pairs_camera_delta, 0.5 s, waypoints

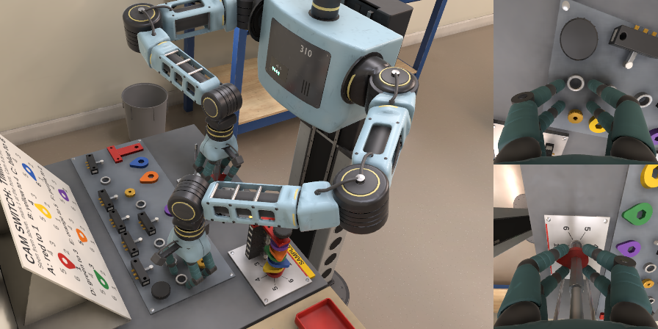R -73 31 1201, -9 75 66, -83 31 -47, 18, tips 19 -17 130, 19 17 130, -19 18 130, -19 -18 130. L -124 228 1047, -9 75 66, -73 -50 47, 31, tips 19 24 131, 19 -23 131, -19 -24 131, -19 25 131. Camera 887, 9 -75 -65

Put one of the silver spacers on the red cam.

R: position x=+0 y=-9 z=-9 grip=+11 thumb thumb_x=+0 thumb_y=-6 thumb_z=+1 index index_x=+0 index_y=+6 index_z=+1 middle middle_x=+0 middle_y=+6 middle_z=+1 ring ring_x=+0 ring_y=-6 ring_z=+1 | L: position x=+0 y=+0 z=+1 rotation rx=+0.0 ry=+0.0 rz=+0.0 grip=-13 thumb thumb_x=+0 thumb_y=-7 thumb_z=+0 index index_x=+0 index_y=+5 index_z=+0 middle middle_x=+0 middle_y=+6 middle_z=+0 ring ring_x=+0 ring_y=-7 ring_z=+0
